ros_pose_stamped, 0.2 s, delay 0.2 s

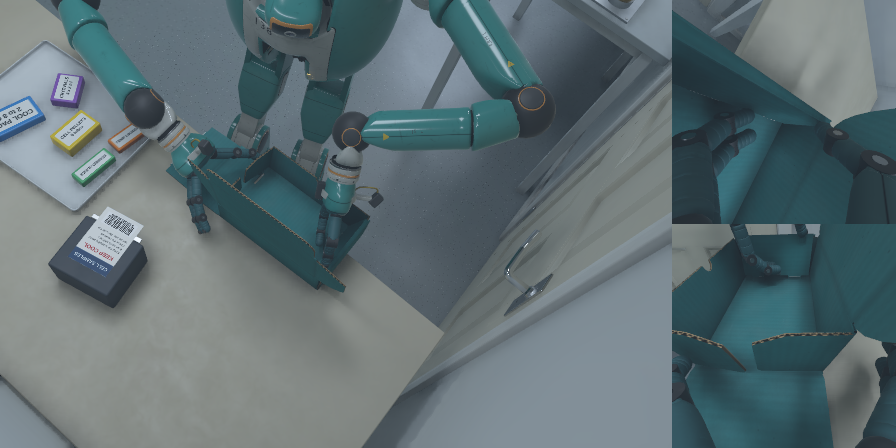R 472 38 883, 16 85 -50, 98 -18 1, 126, tips 0 -96 130, 12 96 133, -12 96 133. L 519 245 910, 62 14 -78, 75 20 63, 60, tips 0 40 146, 12 -38 147, -12 -37 146. Base. Camera 992 248 1963, -45 0 -89, -34 93 17
right_pose: {position: {x: 0.4720, y: 0.0379, z: 0.8829}, orientation: {x: -0.664, y: -0.557, z: -0.386, w: 0.317}}
right_gripper: {position: 0.1261}
right_thumb: {thumb_x: 0.0000, thumb_y: -0.0963, thumb_z: 0.1304}
right_index: {index_x: 0.0115, index_y: 0.0964, index_z: 0.1326}
right_middle: {middle_x: -0.0115, middle_y: 0.0959, middle_z: 0.1329}
left_pose: {position: {x: 0.5186, y: 0.2452, z: 0.9104}, orientation: {x: 0.575, y: 0.746, z: 0.259, w: 0.213}}
left_gripper: {position: 0.0604}
left_thumb: {thumb_x: 0.0000, thumb_y: 0.0404, thumb_z: 0.1456}
left_index: {index_x: 0.0115, index_y: -0.0377, index_z: 0.1466}
left_middle: {middle_x: -0.0115, middle_y: -0.0366, middle_z: 0.1461}
base: {forward: 0.0000, left: 0.0000, turn_left: 0.000}

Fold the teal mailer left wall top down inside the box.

right_pose: {position: {x: 0.4456, y: 0.0361, z: 0.8817}, orientation: {x: -0.692, y: -0.522, z: -0.402, w: 0.296}}
right_gripper: {position: 0.1258}
right_thumb: {thumb_x: 0.0000, thumb_y: -0.1023, thumb_z: 0.1251}
right_index: {index_x: 0.0115, index_y: 0.1020, index_z: 0.1283}
right_middle: {middle_x: -0.0115, middle_y: 0.1024, middle_z: 0.1287}
left_pose: {position: {x: 0.5179, y: 0.2454, z: 0.9029}, orientation: {x: 0.580, y: 0.748, z: 0.249, w: 0.205}}
left_gripper: {position: 0.0454}
left_thumb: {thumb_x: 0.0000, thumb_y: 0.0296, thumb_z: 0.1447}
left_index: {index_x: 0.0115, index_y: -0.0371, index_z: 0.1471}
left_middle: {middle_x: -0.0115, middle_y: -0.0361, middle_z: 0.1461}
